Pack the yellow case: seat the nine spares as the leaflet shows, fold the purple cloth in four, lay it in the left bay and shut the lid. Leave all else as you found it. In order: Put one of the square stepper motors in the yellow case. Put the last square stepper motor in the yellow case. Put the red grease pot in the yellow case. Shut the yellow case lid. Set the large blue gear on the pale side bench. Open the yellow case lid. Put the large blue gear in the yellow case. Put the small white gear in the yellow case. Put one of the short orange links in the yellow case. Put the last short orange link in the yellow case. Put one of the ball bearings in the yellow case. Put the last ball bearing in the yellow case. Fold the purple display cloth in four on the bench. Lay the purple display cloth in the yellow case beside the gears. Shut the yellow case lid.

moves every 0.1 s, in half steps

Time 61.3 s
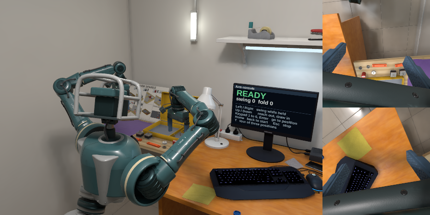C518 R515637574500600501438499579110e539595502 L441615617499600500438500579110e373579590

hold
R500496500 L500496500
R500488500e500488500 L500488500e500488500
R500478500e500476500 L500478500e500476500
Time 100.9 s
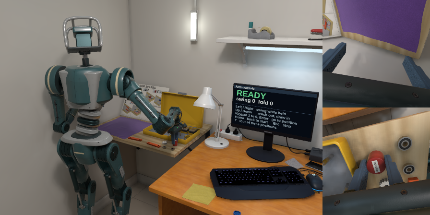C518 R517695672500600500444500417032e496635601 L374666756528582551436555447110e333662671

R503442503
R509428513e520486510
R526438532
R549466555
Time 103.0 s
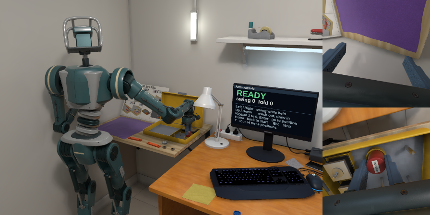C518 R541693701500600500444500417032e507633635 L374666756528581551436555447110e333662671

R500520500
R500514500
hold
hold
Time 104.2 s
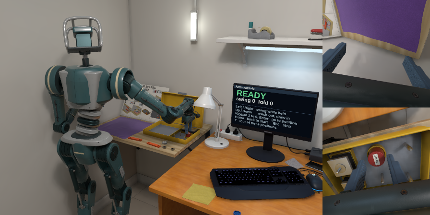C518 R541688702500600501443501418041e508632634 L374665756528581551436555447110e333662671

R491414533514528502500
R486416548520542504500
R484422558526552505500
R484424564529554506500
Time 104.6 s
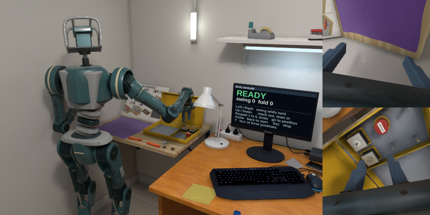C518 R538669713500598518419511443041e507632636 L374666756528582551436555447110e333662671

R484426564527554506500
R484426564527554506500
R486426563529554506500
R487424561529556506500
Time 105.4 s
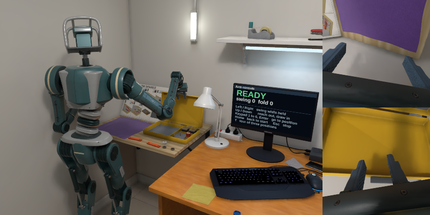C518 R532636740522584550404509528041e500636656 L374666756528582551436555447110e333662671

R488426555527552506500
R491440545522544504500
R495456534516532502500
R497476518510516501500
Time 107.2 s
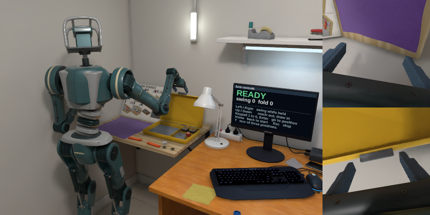C518 R534630754536577554417500556085e494634669 L374666756528581551436555447110e333662671

R509516513
R510520515
R509520513
R506512508
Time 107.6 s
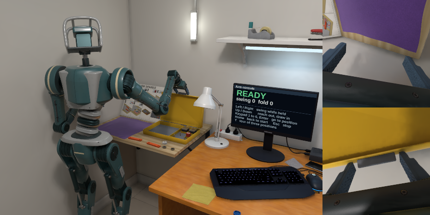C518 R536635757536577554417500556085e494634670 L374666756528582551436555447110e333662671

hold
R500500500
hold
R500500500500500500480
hold
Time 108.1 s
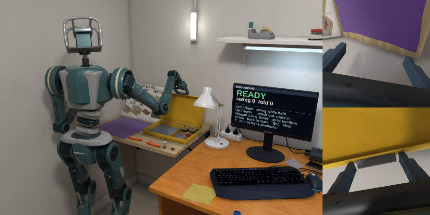C518 R536635757536576554417500556078e494634670 L374666756528581551436555447110e333662671

hold
hold
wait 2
R499498496
R486496477503502497500
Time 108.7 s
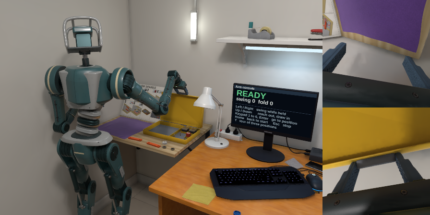C518 R536635757536576554417500556070e493634669 L374666756528582551436555447110e333662671

R469494454505500495500
R456498435508500494500
R448504427508500494500
R445512422508500494500
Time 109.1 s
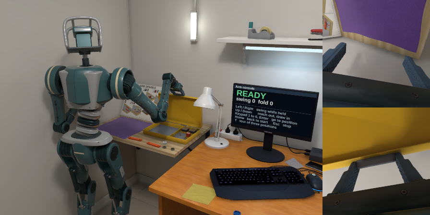C518 R527634744540570559417500556070e491644657 L374665756528582551436555447110e333662671

R445520424508500494500
R446528428509498492500
R447534431508498494500
R446542433505498495500
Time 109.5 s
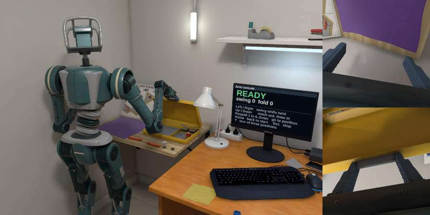C518 R517639727544563564418500557070e483653637 L374665756528582551436555447110e333662671

R448548435503498497500
R449556438
R452562443
R455568448
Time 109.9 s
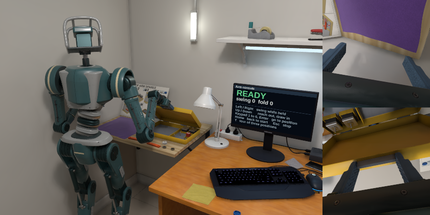C518 R507651713545561565418500557070e469656615 L374665756528582551436555447110e333662671

R457574452499498502500
R462580458497498503500
R465586463495498505500
R469590470491498508500
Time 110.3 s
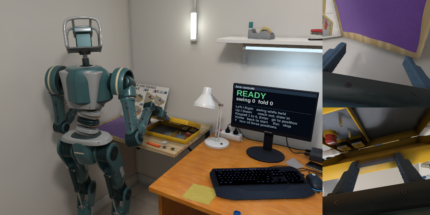C518 R500668703544563564417501557070e456653598 L374665756528581551436555447110e333662671

R474588476489498509500
R482574484488498511500
R488556492491498508500
R490546497491498508500
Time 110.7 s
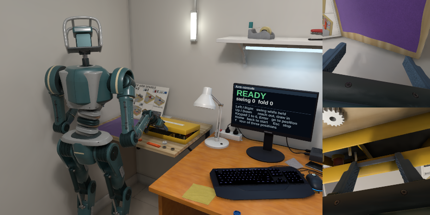C518 R497683698542569560418501557070e451652594 L374665756528581551436555447110e333662671

R492542500494498507500
R494536500495498505500
R495532503495498505500
R495520503
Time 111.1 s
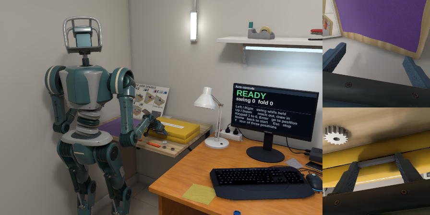C518 R496690697540572556418501557070e450652595 L374665756528581551436555447110e333662671

R497508503499498504500
hold
hold
R497508503499498504515
hold
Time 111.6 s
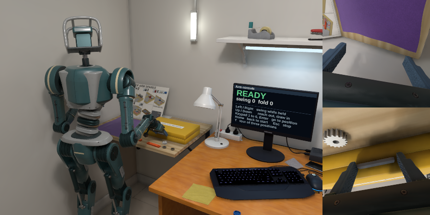C518 R496691697539573556417500557080e450652595 L374666756528582551436555447110e333662671

R499504504
hold
R498498499
R491480487
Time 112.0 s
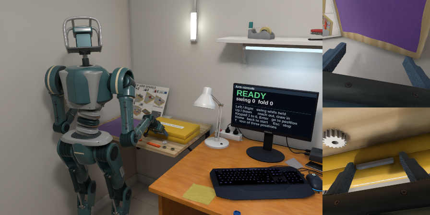C518 R495691697538573556417500556085e451652595 L374666756528582551436555447110e333662671

R486460477498500501500
R488434484490500507500
R499424498480498513500
R513454514467498522500
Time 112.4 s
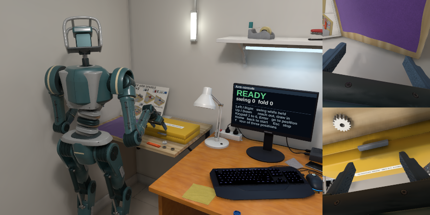C518 R494677695532581548417500556085e456652596 L374665756528581551436555447110e333662671

R527492530457500527500
R546506557465500521500
R560508580477500514500
R565504591
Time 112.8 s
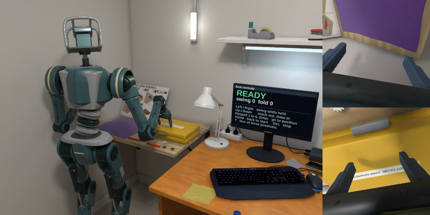C518 R504678709519594529417500556085e474657624 L374665756528581551436555447110e333662671

R567498594
R569494594
R569494594501500498500
R568496596
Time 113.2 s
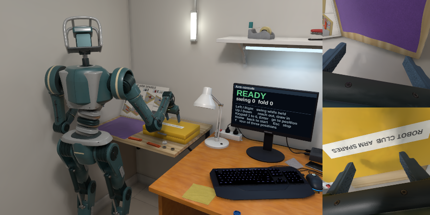C518 R519678730519594528417500556085e483652646 L374665756528581551436555447110e333662671

R570496597
R571496595
R568496590502502499500
R554496574
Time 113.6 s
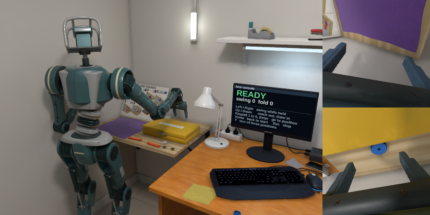C518 R533677750518594528417500556085e489640667 L374666756528581551436555447110e333662671

R538496555
R521498529
R506502510
hold
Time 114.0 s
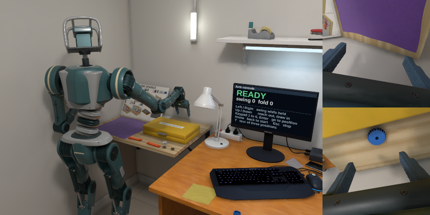C518 R537677755519594528417500556085e490633674 L374666756528581551436555447110e333662671

hold
hold
hold
R499514504500500500476
R500528506
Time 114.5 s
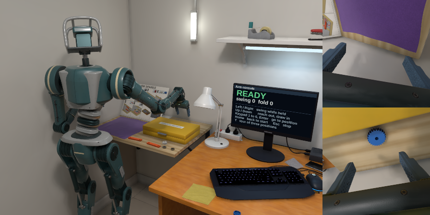C518 R537678755519594528417500556080e490634675 L374665756528581551436555447110e333662671

R500534506
R500534506
R500536506
R500534506
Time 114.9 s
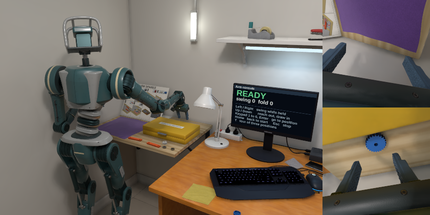C518 R537686757519594528417500556061e489633676 L374665756528581551436555447110e333662671

R500536506
R502538507
R503542505
R501544502
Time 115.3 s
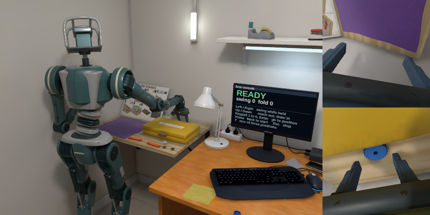C518 R537694758519594528417500556061e488631679 L374666756528581551436555447110e333662671

R500538500
R500528500
hold
R500502500
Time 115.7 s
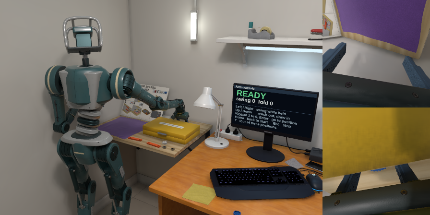C518 R537701758519594529417500556061e487629682 L374666756528581551436555447110e333662671

hold
hold
R502500501500500500476
hold
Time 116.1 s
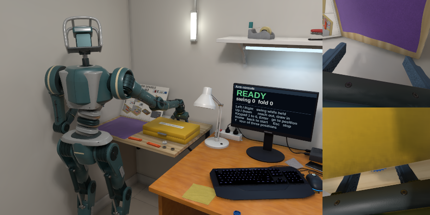C518 R537701758519594528417500556059e487630681 L374666756528581551436555447110e333662671

R500500500
hold
hold
hold
R500496500
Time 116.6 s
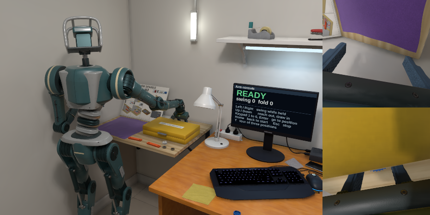C518 R537701758519594529417500556048e487630681 L374666756528581551436555447110e333662671

R498474499
R498450499
R500430500
R497424497
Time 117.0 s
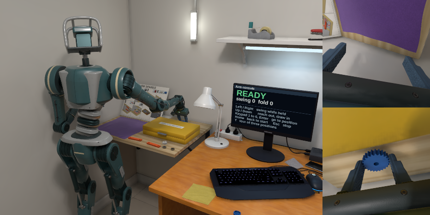C518 R537691758519594529417500556048e488632678 L374666756528581551436555447110e333662671

R483430481
R465446457
R446470433
R432494416
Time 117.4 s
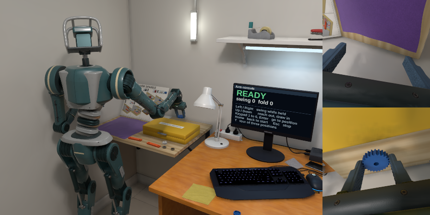C518 R530679749520594529417500556048e488641667 L374666756528582551436555447110e333662671

R426504408
R427504406
R425504406
R425506406
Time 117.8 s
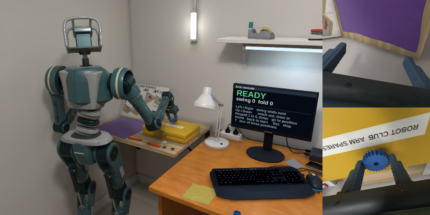C518 R514679729520594529417500556048e482653646 L374666756528582551436555447110e333662671

R427506406499498502500
R429506407
R428504409
R426506408
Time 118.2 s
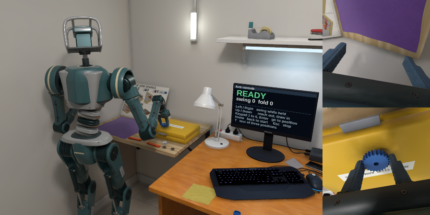C518 R499679708520594529417500556048e473657625 L374666756528582551436555447110e333662671

R430514411
R438526420
R452550441
R469570462499500502500
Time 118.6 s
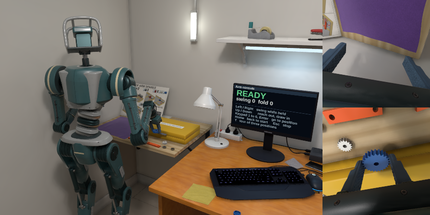C518 R486685691520594529417500556048e462655605 L374665756528581551436555447110e333662671

R483574481
R494566492
R499548498
R498528499
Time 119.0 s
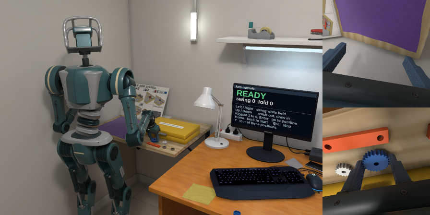C518 R483699688519594528417500556048e458654600 L374666756528582551436555447110e333662671

R500512500
R500504500
hold
hold
R500504500499500502513
